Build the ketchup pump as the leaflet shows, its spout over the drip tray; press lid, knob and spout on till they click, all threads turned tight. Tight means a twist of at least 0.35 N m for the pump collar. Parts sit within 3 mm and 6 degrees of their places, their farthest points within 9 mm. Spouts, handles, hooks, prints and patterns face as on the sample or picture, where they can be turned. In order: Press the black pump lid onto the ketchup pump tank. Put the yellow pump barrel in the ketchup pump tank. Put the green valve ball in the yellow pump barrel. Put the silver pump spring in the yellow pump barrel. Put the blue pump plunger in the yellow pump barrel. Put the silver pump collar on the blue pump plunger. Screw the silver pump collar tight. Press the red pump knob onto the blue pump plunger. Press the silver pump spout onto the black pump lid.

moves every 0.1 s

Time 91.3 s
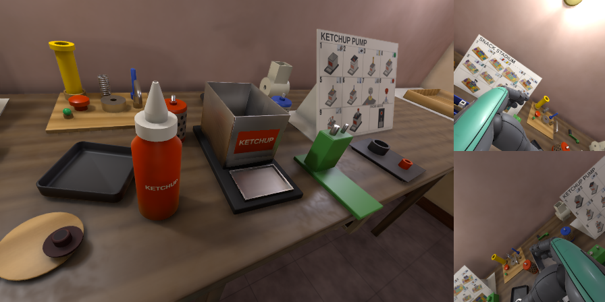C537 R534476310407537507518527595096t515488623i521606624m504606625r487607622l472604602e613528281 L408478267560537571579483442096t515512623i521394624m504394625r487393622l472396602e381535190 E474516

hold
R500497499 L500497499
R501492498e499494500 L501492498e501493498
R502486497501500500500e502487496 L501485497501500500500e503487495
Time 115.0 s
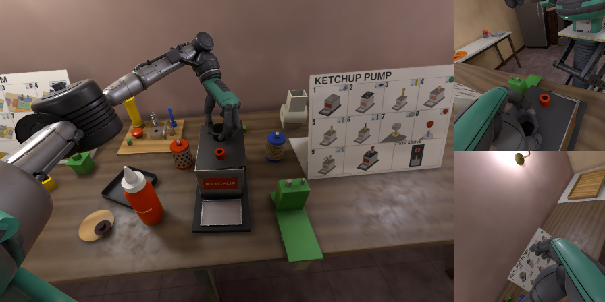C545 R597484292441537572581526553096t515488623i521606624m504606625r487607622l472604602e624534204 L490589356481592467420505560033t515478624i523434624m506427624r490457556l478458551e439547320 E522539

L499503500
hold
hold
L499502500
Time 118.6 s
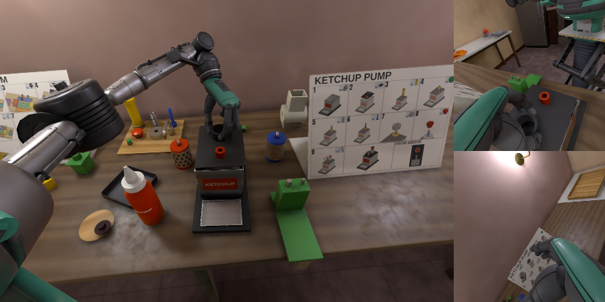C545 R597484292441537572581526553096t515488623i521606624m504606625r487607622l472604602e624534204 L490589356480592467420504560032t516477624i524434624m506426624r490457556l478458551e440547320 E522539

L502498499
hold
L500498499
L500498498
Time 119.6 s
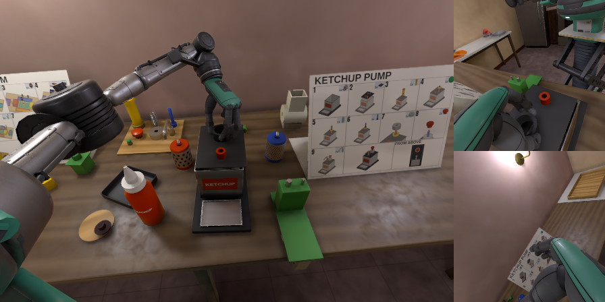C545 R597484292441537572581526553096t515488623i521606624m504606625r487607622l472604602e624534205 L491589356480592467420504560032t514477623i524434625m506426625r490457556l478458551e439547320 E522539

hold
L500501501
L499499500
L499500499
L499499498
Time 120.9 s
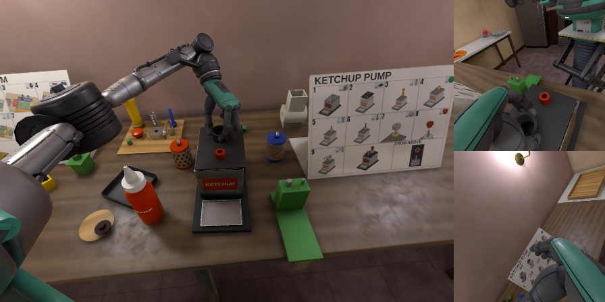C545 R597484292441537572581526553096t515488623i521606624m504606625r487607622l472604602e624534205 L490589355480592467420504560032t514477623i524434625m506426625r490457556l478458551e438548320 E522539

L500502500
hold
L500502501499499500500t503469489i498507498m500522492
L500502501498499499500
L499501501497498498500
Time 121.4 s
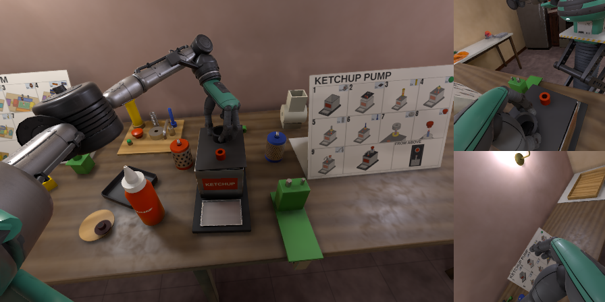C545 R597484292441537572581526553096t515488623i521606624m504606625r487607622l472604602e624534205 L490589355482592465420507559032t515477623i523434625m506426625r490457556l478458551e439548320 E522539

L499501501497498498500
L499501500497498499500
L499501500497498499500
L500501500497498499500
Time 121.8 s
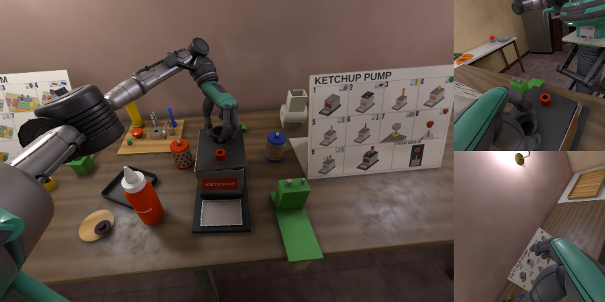C545 R597484292441537572581526553096t515488623i521606624m504606625r487607622l472604602e624534204 L490590355486591460418512556032t514477623i523434625m506426625r490457556l478458551e439549319 E522539

L500502500498499500500
hold
L501502500499500501500
hold
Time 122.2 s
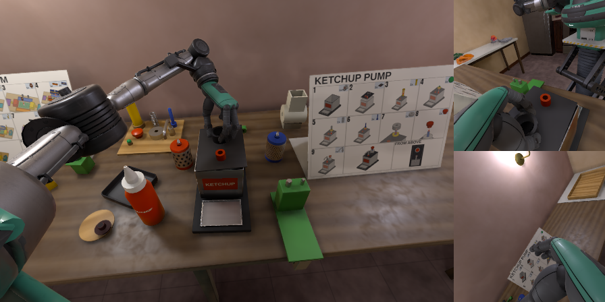C545 R597484292441537572581526553096t515488623i521606624m504606625r487607622l472604602e624534205 L490590355485590459418512556032t514477623i523434625m506426625r490457556l478458551e440549320 E522539

L500502500499499501500
L500501500499499501500
hold
hold
L500499500500500500500
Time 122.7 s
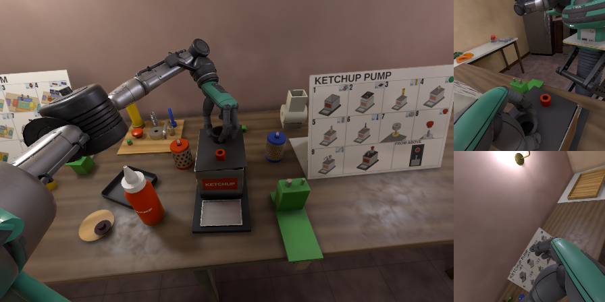C545 R597484292441537572581526553096t515488623i521606624m504606625r487607622l472604602e624534204 L490590355485589458417512555032t514477623i523434625m506426625r490457556l478458551e440549320 E522539

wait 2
L500500500
hold
L500499500t504470490
L500498500
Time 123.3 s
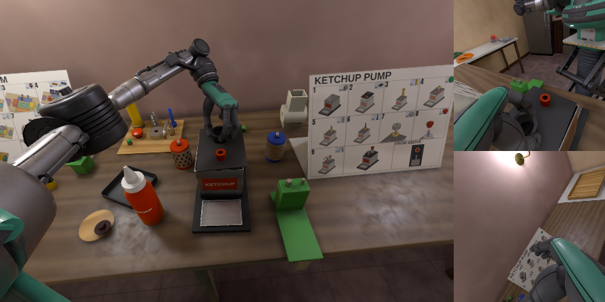C545 R597484292441537572581526553096t515488623i521606624m504606625r487607622l472604602e624534204 L490590355484590458417511555032t514477623i523434625m506426625r490457556l478458551e440549319 E522539

L500498500500501501500
L499500500499502503500
L498503500499502504500
L499504500499502504500
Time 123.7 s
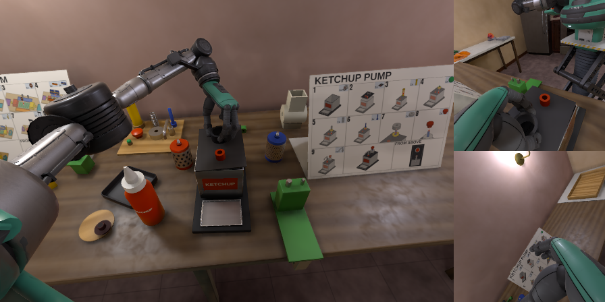C545 R597484292441537572581526553096t515488623i521606624m504606625r487607622l472604602e624534204 L490590355481589458418510557032t515477623i523434625m506426625r490457556l478458551e443548320 E522539

L499504500500501503500
L500499500500499499500
hold
hold
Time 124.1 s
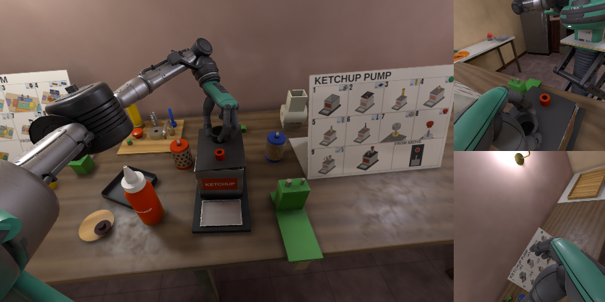C545 R597484292441537572581526553096t515488623i521606624m504606625r487607622l472604602e624534204 L490590355481589458418510557032t515477624i523434625m506426624r490457556l478458551e443548320 E522539

hold
L500500500
hold
hold
L500501500
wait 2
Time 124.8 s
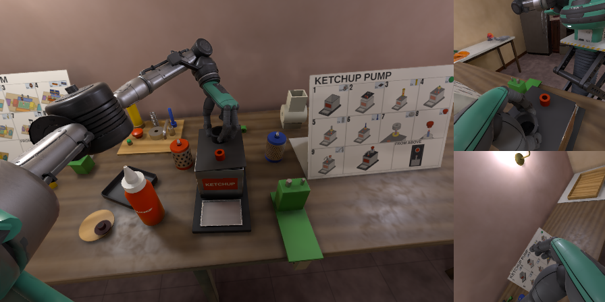C545 R597484292441537572581526553096t515488623i521606624m504606625r487607622l472604602e624534204 L490590355481589458418510557032t515477624i523434625m506426624r490457556l478458551e443548320 E522539

L500501500
hold
L500500500
hold
L501499500
L501498499
L500499499
hold
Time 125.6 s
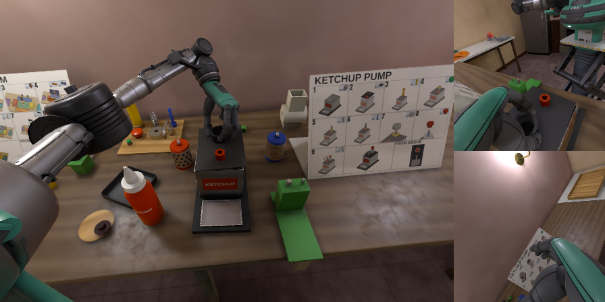C545 R597484292441537572581526553096t515488623i521606624m504606625r487607622l472604602e624534204 L490590355481589458418509557032t515477624i523434625m506426624r490457556l478458551e442548320 E522539

L499501499
hold
L500501499
L500501499
L499501499
hold
L499500499
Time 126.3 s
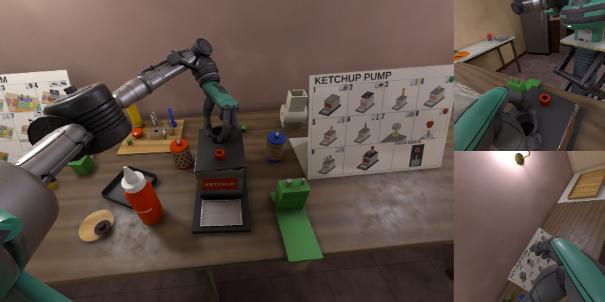C545 R597484292441537572581526553096t515488623i521606624m504606625r487607622l472604602e624534204 L489590355481589458418510557032t515477624i523434625m506426624r490457556l478458551e442549320 E522539

L499500500
hold
L499501500
hold
L499502500
hold
L499500500
L499500501
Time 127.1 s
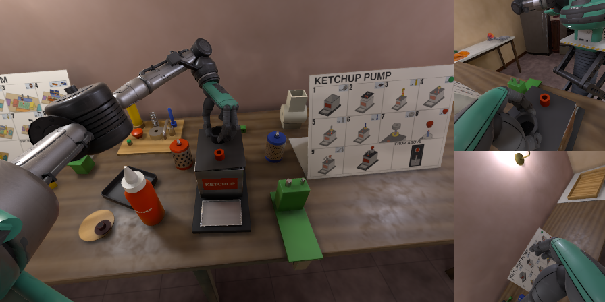C545 R597484292441537572581526553096t515488623i521606624m504606625r487607622l472604602e624534204 L489590355481589458418510557032t515477624i523434625m506426624r490457556l478458551e442549320 E522539

L499500502
L500498502
L501499500
L501500499
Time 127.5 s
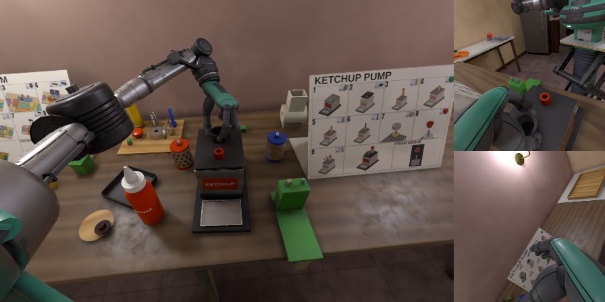C545 R597484292441537572581526553096t515488623i521606624m504606625r487607622l472604602e624534204 L489590355480589458418509557032t515477624i523433625m506426625r490457556l478458551e443548320 E522539

L500501499
L500501500
L500502500
L500502500500500501500
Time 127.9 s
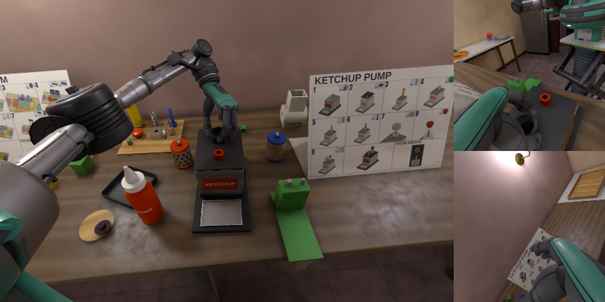C545 R597484292441537572581526553096t515488623i521606624m504606625r487607622l472604602e624534205 L489590356480589458418509557032t515477623i523433625m506426625r490457556l478458551e443549320 E522539

L501502500501500502500
L501502500501500502500
L500502500500500502500
L500502500500500502500
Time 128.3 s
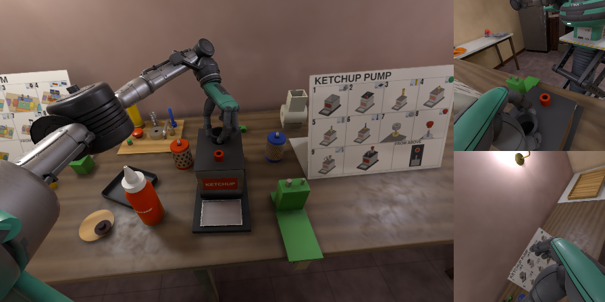C545 R597484292441537572581526553096t515488623i521606624m504606625r487607622l472604602e624534205 L489590356477588459419506558032t515477623i523433625m507426625r490457556l478458551e443548320 E522539

L500501500500501502500
L500501500500501502500
hold
hold
L500499500t502470490
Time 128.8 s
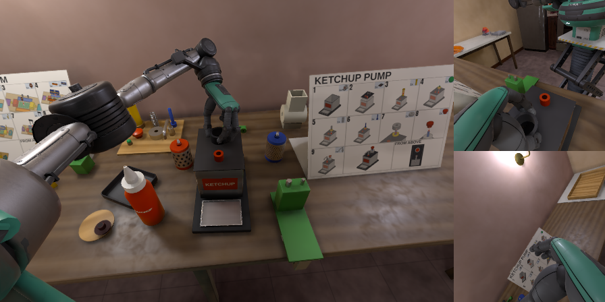C545 R597484292441537572581526553096t515488623i521606624m504606625r487607622l472604602e624534204 L489590355475588460419504559032t515477624i523433625m507426625r490457556l478458551e444548320 E522539

hold
L500499499
L499498499
L498499500
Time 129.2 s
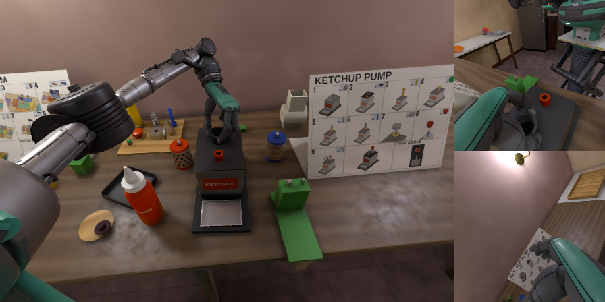C545 R597484292441537572581526553096t515488623i521606624m504606625r487607622l472604602e624534204 L489590355475588460419504559032t515477624i523433625m506426625r490457556l478458551e444548320 E522539

L499500500
L499501500
L500502500
L500502500
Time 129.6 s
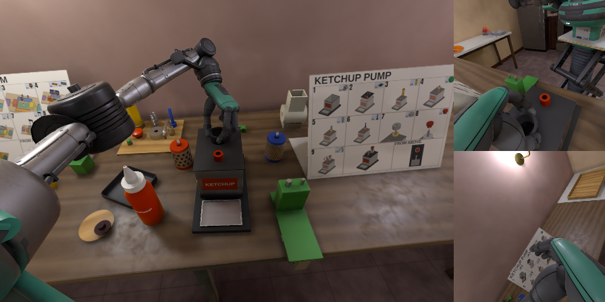C545 R597484292441537572581526553096t515488623i521606624m504606625r487607622l472604602e624534204 L489590355475588460419504559032t515477623i523434625m506426625r490457556l478458551e444548320 E522539

L500503500
hold
L500502500
hold
L499501500
L499500501
L500500502
L500499501
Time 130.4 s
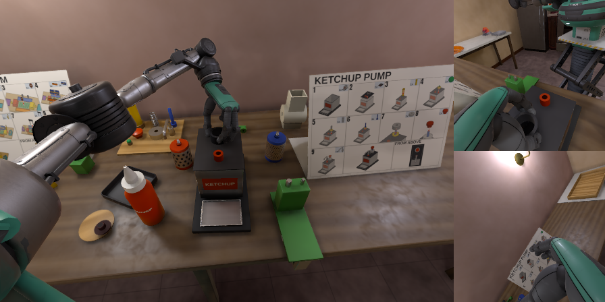C545 R597484292441537572581526553096t515488623i521606624m504606625r487607622l472604602e624534205 L489590356475588459419504559032t515477624i523433625m506426625r490457556l478458551e444548320 E522539

L500498501
L500499501
L500500500
L500501500
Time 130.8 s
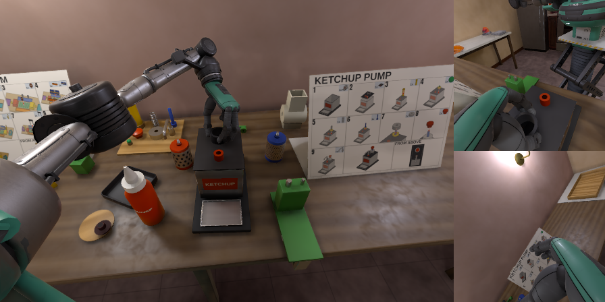C545 R597484292441537572581526553096t515488623i521606624m504606625r487607622l472604602e624534205 L489590355475588460419504559032t515477624i523433625m506426625r490457556l478458551e444548320 E522539

L500502500
hold
L501502501
L501501501
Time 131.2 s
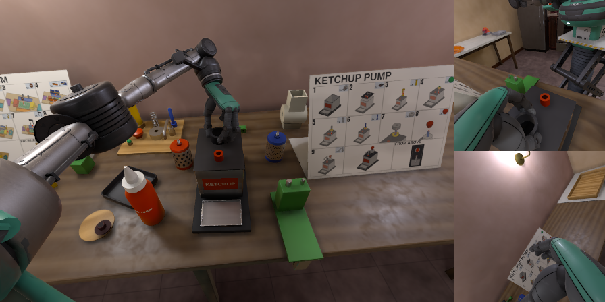C545 R597484292441537572581526553096t515488623i521606624m504606625r487607622l472604602e624534205 L489590356475588460419504559032t515477624i523433625m507426625r490457556l478458551e445548320 E522539

L502499500
L501500500
L500501500
hold
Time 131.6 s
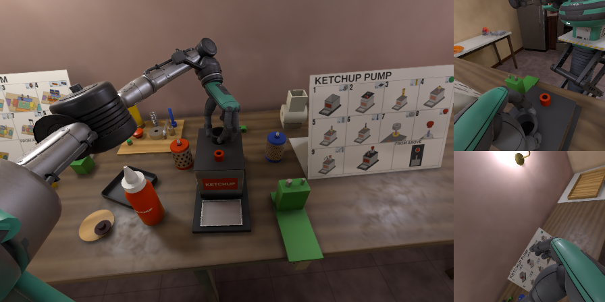C545 R597484292441537572581526553096t515488623i521606624m504606625r487607622l472604602e624534204 L489590355475588460419504559032t515477624i523433625m507426625r490457556l478458551e445548320 E522539

L500502500
hold
L501502499
L501500498
L500500499
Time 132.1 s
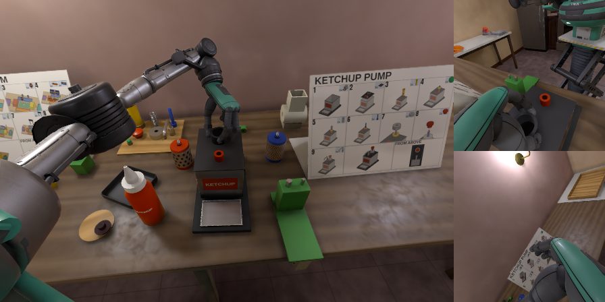C545 R597484292441537572581526553096t515488623i521606624m504606625r487607622l472604602e624534204 L490590355475588460419504559032t515477624i523434625m507426624r490457556l478458551e444548320 E522539

L500500499
L500499498
hold
L500500499
L500501499
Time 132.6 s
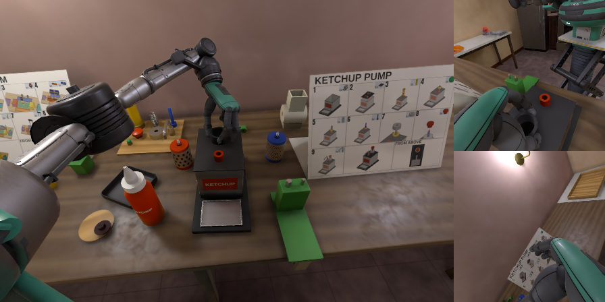C545 R597484292441537572581526553096t515488623i521606624m504606625r487607622l472604602e624534204 L489590355475588460419504559032t515477624i523434625m506426624r490457556l478458551e443549320 E522539

L500501499
L500502499
hold
L500502500
hold
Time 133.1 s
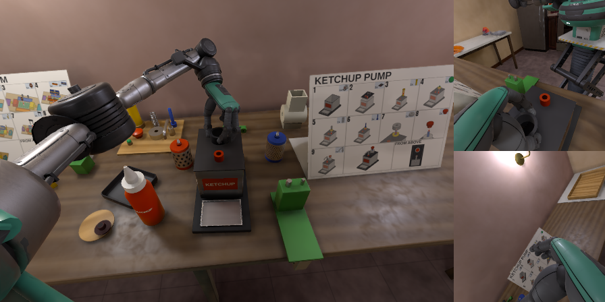C545 R597484292441537572581526553096t515488623i521606624m504606625r487607622l472604602e624534204 L489590355475588460419504559032t515477624i523434625m506426624r490457556l478458551e444549320 E522539

hold
hold
L499501499
L498499499
L497500500
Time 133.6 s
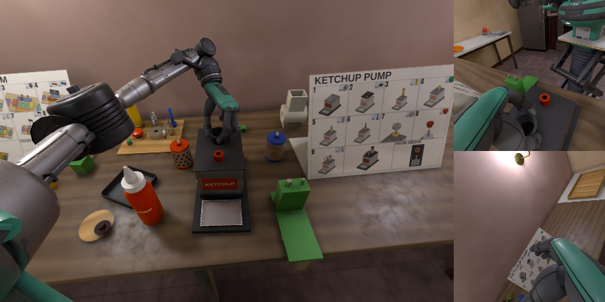C545 R597484292441537572581526553096t515488623i521606624m504606625r487607622l472604602e624534204 L489590355475588460419504559032t515477624i523434625m506426624r490457556l478458551e443549320 E522539

L498499500
L498498500
L499499500
L499501500
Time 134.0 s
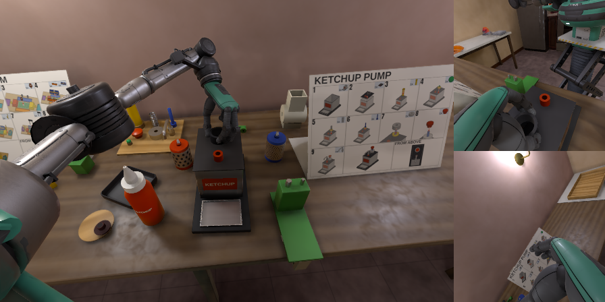C545 R597484292441537572581526553096t515488623i521606624m504606625r487607622l472604602e624534204 L489590355475588460419504559032t515477624i523434625m506426624r490457556l478458551e443549320 E522539

L499502500
L499502500
L499503500
L498502500
L498501502
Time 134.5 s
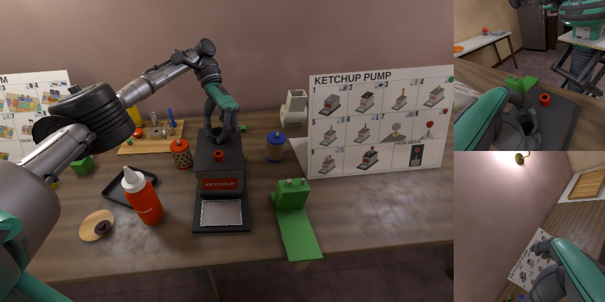C545 R597484292441537572581526553096t515488623i521606624m504606625r487607622l472604602e624534205 L489590355475588460419504559032t515477624i523434625m506426624r490457556l478458551e444549320 E522539

L497500503
hold
L499499501
hold
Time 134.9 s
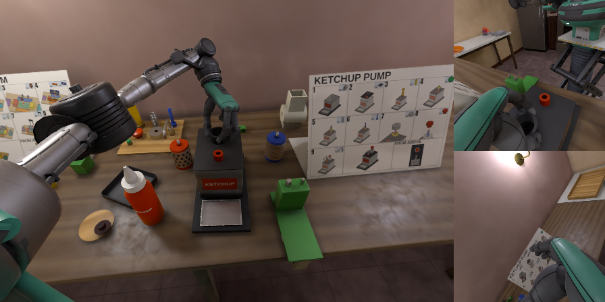C545 R597484292441537572581526553096t515488623i521606624m504606625r487607622l472604602e624534205 L489590356475588460419504559032t515476624i523433625m506425625r490457556l478458551e444548320 E522539

L499500501
L499501500
L499502500
L500502501
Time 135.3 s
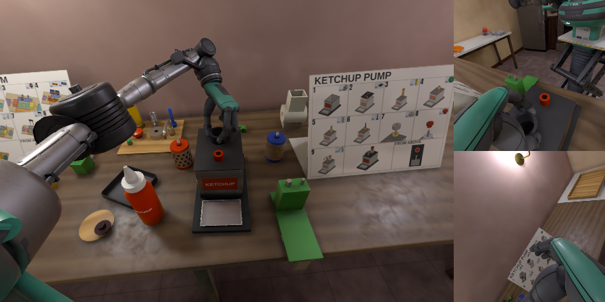C545 R597484292441537572581526553096t515488623i521606624m504606625r487607622l472604602e624534205 L489590356475588460419504559032t515476624i523433625m506425625r490457556l478458551e444549320 E522539

L499501502
L500500502
hold
L500500501
